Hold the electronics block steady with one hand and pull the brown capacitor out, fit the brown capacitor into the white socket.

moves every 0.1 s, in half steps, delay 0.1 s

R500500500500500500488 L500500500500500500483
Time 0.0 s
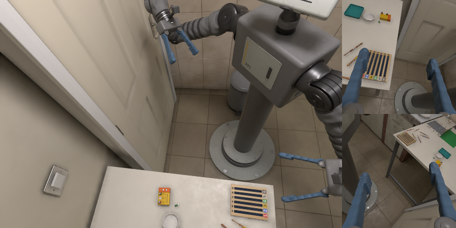C560 R490675410540553425433461437124e475715494 L564697290418555517514489598124e648735303

R496504488502502499500 L490504500
R488512469500504497475 L473508498500500500466
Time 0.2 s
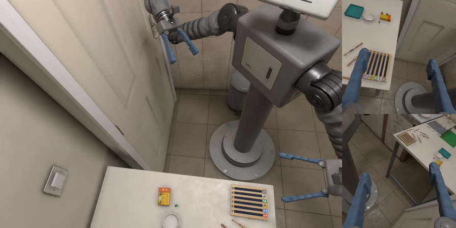C560 R490675409540553425433461437124e475715494 L563697290418555517514489598124e648735303

R476522438503506495500 L448516496497498500500
R464530411504510492472 L423520493
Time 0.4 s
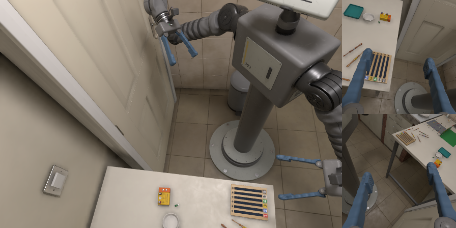C560 R489677405540553425432462437099e475716492 L560698290418555517513489599090e646736302

R456536391505512491500e480512437 L407526493
R450540384505514491487e480516427 L398528492497498500500e447510479
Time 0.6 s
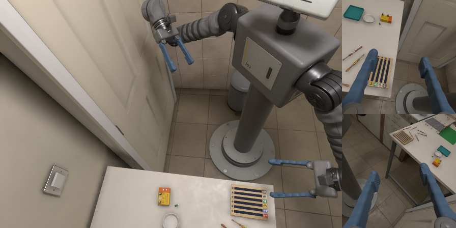C560 R484681394539553425428466439082e473716487 L550701289419556516513490599090e643736300

R448540380505514491500 L396528491496496501500e442510479
R448540380505516491488 L396528491e441510481
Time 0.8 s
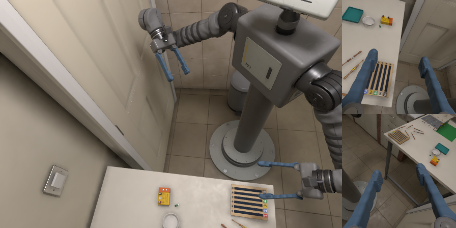C560 R481683387538553425426469441074e471717480 L543703289419556516512491599090e638736298

R445540380502516490500 L396528491496496501500e442508482
R446542382502516490487 L397528490e441506484
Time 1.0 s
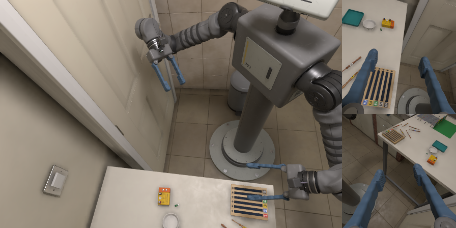C560 R476686376537553424423472443062e469718474 L535706288419556514512492599090e633737296

R446544382505516491500 L397528490496496501500e439508485
R446544382505516491488 L397530490e436508487
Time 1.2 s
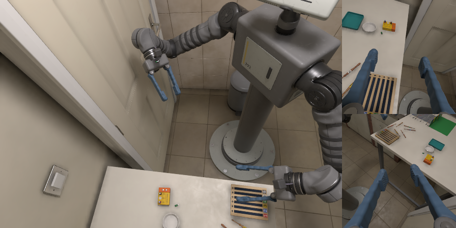C560 R472690367535553423420475446049e468719467 L526708287419556513511492599090e628737294

R446546382505516491500 L397532490496496501500e434510491
R446548382505516491488 L397532490e432510495
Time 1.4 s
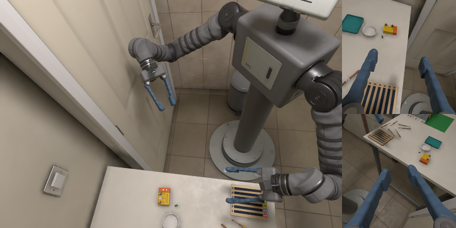C560 R467694357534554423417479449037e468719460 L517711286418557512510493599090e622738293

R447548383505516491500 L398534492496496501500e430510500
R450550384505516491500 L398536492e435508499
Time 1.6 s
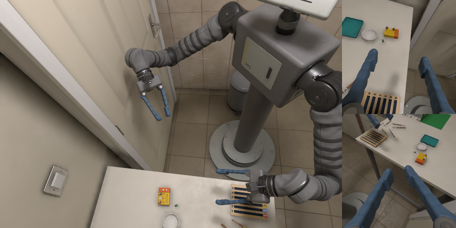C560 R461699344532554422414483452025e468719453 L507714286418557511509495599090e616738292

R451552385504516492500 L398538492496496501500e447500494
R453556384504516492500 L400540493e450494492
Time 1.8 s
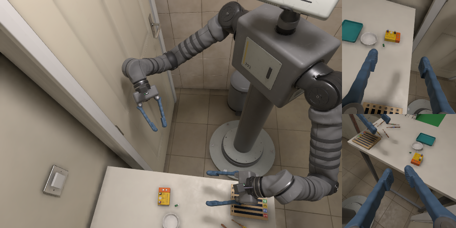C560 R458702337531554422412486455025e468719446 L500717285418557510509495599090e611738292

R456560384505516491500 L401544492494496502500e457490488
R460566386504516489500 L403546494
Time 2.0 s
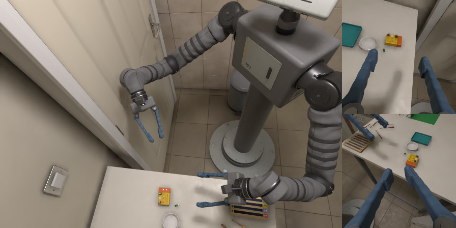C560 R454707327530555422410489458025e469718438 L492720285418557509508496600090e607737291

R467570388504516489500 L405552494e452498500
R471578390505516491500 L409556496496498501500e453500505
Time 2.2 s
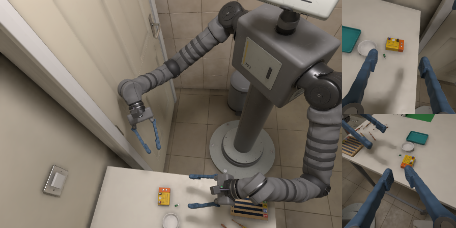C560 R451713318529555421408493462025e471718431 L483724284418557508508497600090e603737291

R480578398505516491500 L417560495e456504509
R490578411505514493500 L428558496496496501500
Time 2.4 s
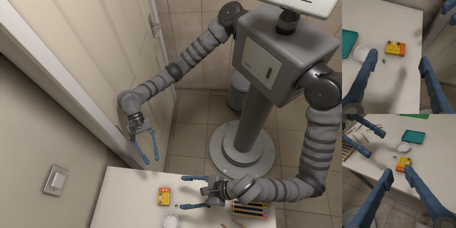C560 R449721307527555421406497466025e473717424 L475731284418557506507499600090e599737291

R498568430503512495500 L443552499
R503556449502510496500 L459542500
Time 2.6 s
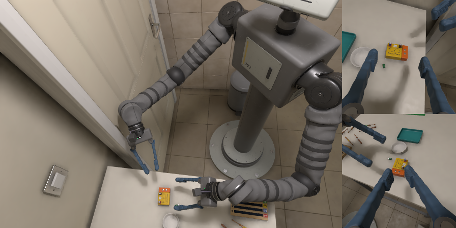C560 R449726302526556421405498468025e476717419 L471734284418557506506499600090e596738293

R502538470 L474528500
R502520486 L487514500
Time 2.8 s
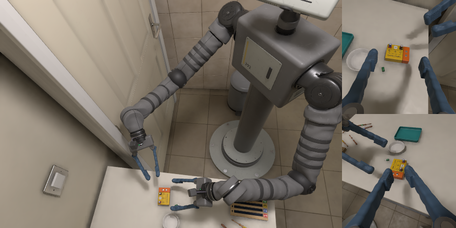C560 R449729299525556421405500470025e477718417 L468737284418557505506500600090e594739294

hold
L498502501
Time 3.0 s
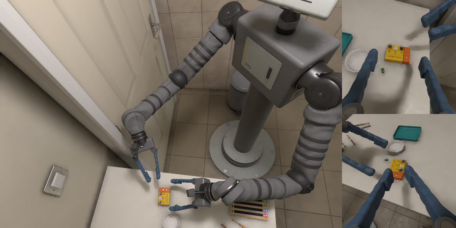C560 R449730298524556421404500471025e478718416 L467737284418557505506500600090e594739294

R502500499
hold
R502502496 L497504500500500500494
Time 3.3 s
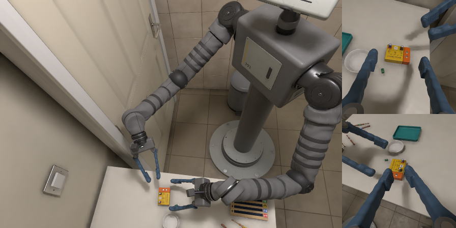C560 R449730298524556421404500471025e478719416 L467738284418557505506500600090e594739295

R504510486 L487516500
R507520474 L477530500
